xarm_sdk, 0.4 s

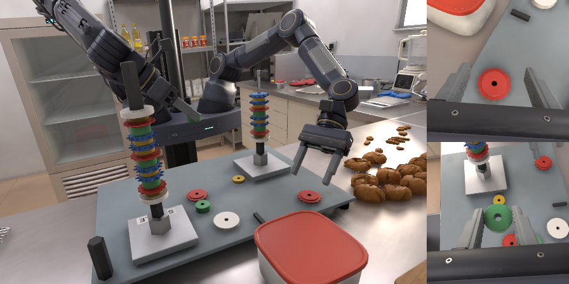R 500 -91 1053, 4 70 -71, 100 -6 0, 34. L 664 134 897, 26 -66 -71, -93 -37 0, 69. Base. Camera 1092 -259 1213, -88 32 -36, 37 92 -8
right.set_servo_cartesian([499.7, -90.9, 1052.8, -179.9, -44.8, 86.3])
right.set_gripper_position(266)
left.set_servo_cartesian([663.6, 134.3, 897.4, 179.8, -45.0, -67.9])
left.set_gripper_position(531)
base.move(0.0, 0.0, 0.0)

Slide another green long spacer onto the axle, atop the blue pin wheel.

right.set_servo_cartesian([487.3, -3.3, 1109.4, -180.5, -44.8, 95.0])
right.set_gripper_position(202)
left.set_servo_cartesian([665.6, 133.4, 878.4, 180.0, -44.9, -67.9])
base.move(0.1, 0.0, 0.0)
